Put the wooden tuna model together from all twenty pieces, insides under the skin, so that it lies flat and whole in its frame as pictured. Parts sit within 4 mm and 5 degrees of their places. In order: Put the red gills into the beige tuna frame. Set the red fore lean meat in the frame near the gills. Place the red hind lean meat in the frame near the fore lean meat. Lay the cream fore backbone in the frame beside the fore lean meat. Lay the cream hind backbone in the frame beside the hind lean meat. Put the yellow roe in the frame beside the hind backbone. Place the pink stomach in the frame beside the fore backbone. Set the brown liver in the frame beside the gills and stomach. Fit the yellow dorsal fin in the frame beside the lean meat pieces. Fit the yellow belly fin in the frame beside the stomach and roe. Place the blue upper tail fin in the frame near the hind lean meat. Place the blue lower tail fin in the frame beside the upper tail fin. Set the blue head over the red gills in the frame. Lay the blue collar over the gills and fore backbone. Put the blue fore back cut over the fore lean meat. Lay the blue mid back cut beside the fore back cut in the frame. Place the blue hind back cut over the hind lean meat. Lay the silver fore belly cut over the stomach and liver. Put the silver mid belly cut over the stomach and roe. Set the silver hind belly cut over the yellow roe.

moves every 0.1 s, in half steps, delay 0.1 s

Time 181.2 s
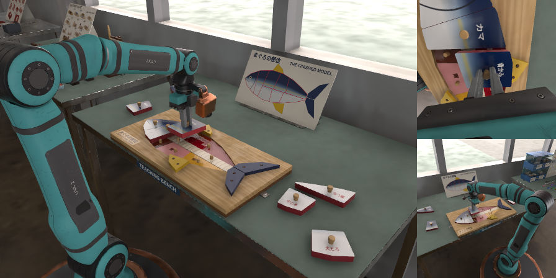C530 R476649535499600500568500574015

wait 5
R501498498
hold
hold
R501500498
R501504498499500497500
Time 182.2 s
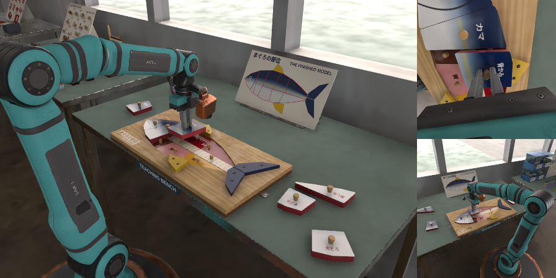C530 R476650535499600500568500574015

R501508498
R500510500
R500510500
R500508500
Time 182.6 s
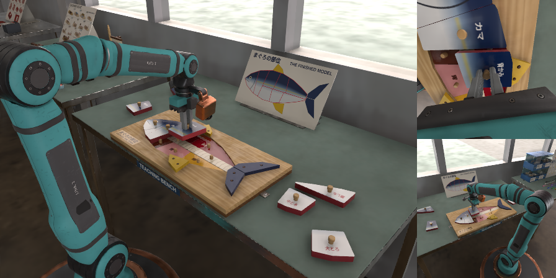C530 R476651535500600500568500574015

R502506501
R500506500
R500506500
R496508498
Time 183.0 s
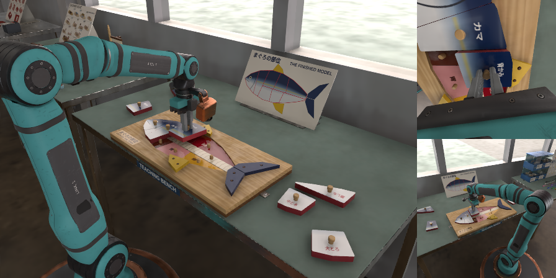C530 R476653535500600500568500574015

R494508498
R495508496
R499508497
R500508500
